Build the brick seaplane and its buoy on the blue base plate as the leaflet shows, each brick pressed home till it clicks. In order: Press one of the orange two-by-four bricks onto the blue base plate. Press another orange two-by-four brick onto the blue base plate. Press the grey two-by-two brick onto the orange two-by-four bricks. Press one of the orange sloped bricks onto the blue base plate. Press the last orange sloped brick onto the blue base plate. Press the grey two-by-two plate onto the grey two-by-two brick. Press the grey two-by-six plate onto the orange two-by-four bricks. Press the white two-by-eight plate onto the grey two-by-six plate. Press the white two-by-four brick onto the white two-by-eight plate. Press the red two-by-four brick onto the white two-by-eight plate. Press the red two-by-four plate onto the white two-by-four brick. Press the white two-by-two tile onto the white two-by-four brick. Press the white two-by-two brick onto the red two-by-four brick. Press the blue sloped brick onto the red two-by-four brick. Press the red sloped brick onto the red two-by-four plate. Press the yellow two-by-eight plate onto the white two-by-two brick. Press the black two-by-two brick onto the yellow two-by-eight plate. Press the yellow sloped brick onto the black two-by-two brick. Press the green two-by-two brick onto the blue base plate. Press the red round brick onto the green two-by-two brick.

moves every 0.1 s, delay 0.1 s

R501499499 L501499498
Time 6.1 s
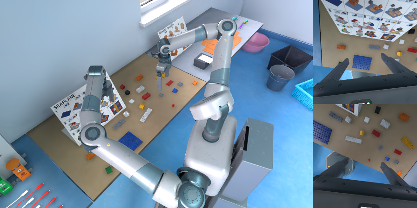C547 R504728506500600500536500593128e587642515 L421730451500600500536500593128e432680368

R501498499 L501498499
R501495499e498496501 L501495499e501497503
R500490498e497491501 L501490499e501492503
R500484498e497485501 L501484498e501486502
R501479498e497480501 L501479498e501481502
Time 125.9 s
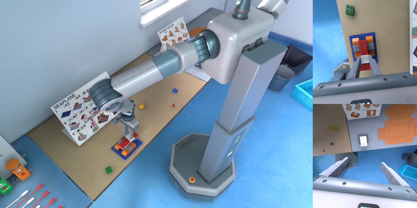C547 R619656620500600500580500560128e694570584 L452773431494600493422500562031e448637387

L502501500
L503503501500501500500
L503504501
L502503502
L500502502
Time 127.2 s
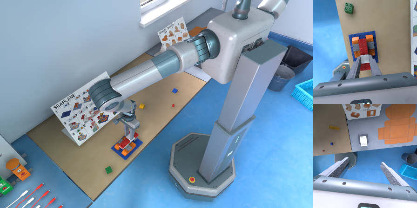C547 R619656620500600500580500560128e694570584 L453774432494600493422500563031e447638388

L500509499
L500510499
hold
hold
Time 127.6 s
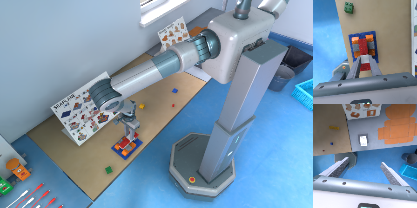C547 R620656620500600500580501560128e694570584 L453775432494600493422500563031e447639389

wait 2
L500503499
L501500500
L501499500
L501499500500500500510
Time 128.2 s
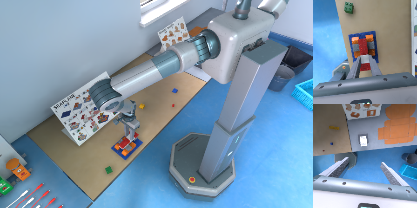C547 R619656620500600500580500560128e694570584 L453775432494600493422500563031e447639389

hold
hold
L501499499
L501498499
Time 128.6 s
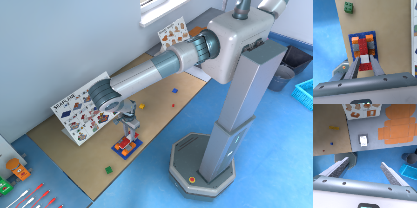C547 R619656620500600500580500560128e694570584 L453775433494600493422500563041e447639389

L501491499
L500484502500498500500
L497480517501487500500
L493481537502473499500
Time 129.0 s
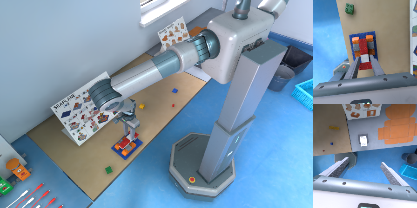C547 R619656620500600500580500560128e694570584 L453772433494600493421500562041e448637388

L489489559503458499500
L486498573503448499506e476522545
L484507581503442499500
L483512585503439500500
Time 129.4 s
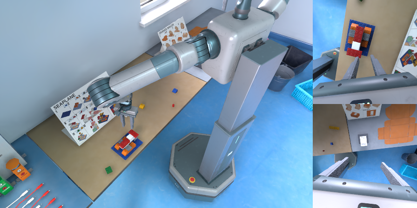C547 R619656620500600500580500560128e694570584 L449770451499600495402500520047e444640394

L484518585504438501500
L485522582504440501500
L488526569503449502500
L491526553503461502500
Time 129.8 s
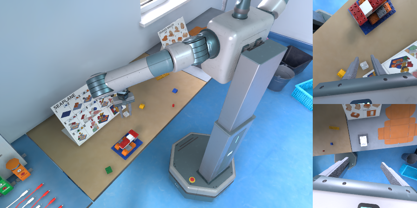C547 R619656620500600500580500560128e694570584 L442776478501600498411500454047e436650414

L495519533502476501500
hold
L499503506501495501500
hold
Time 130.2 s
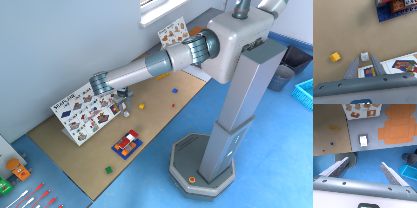C547 R619656620500600500580500560128e695570584 L440782489500600499427500432047e435658425

hold
L501500499
hold
L500506499500501500500
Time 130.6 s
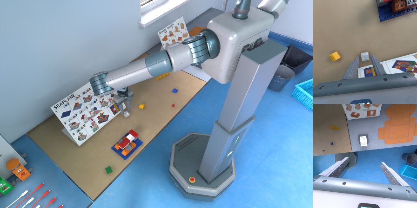C547 R619656620500600500580500560128e695570584 L440782489500600500428500431047e435659426

L500516499e500507510
L499521499500502499500e500509512
L499518499
L500512500
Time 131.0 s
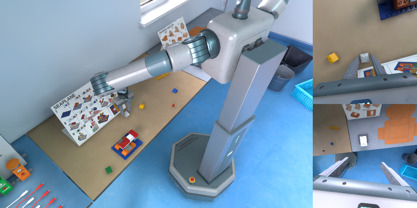C547 R619656620500600500580500560128e695570584 L440787489500600500427500432047e435660428

hold
L501502499501500501460
L500500499501500501460
L500499499500500500469
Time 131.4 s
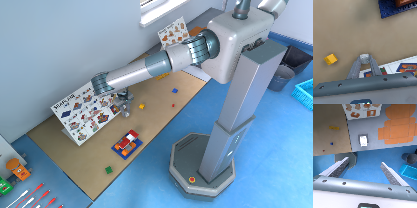C547 R619656620500600500580500560128e695570584 L440789489500600500426500432031e435662429

L500499499500500500500
L501498500
L501496500
L502486492500505500500
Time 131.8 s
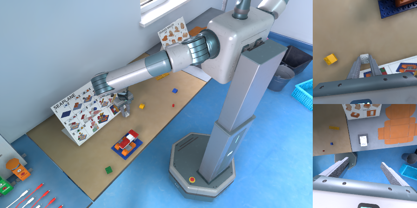C547 R619656620500600500580500560128e695570584 L440789489500600500426500432030e435662429

L502473477500514500500
L504463459500525500500
L506461442500536500500
L508464430500544500500
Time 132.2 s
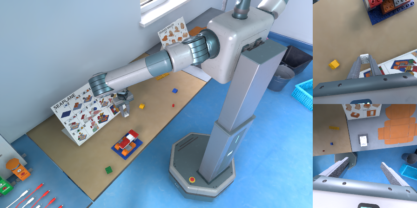C547 R619656620500600499580500560128e695570584 L441781481500600500416500446030e435657422

L509468424500548499500
L509473421500551499500
L509478419500552499500
L509484418500553500500
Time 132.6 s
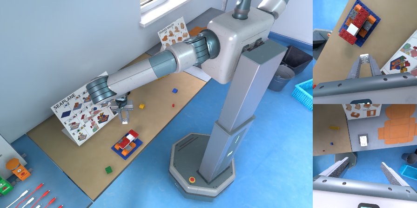C547 R619656619500600500580500560128e695570584 L443771457500600500400500497030e441644400

L509490418500552500500
L508500427500546500500
L506510444500536500500
L504515463499524500500
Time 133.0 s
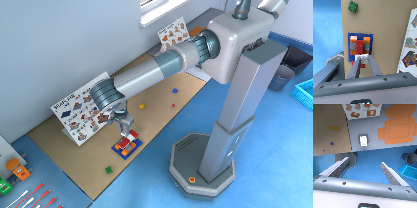C547 R620656619500600500580500560128e694570584 L446768432500600501413500550030e451633383

L502511481499513500500
L501505492
hold
L502500498
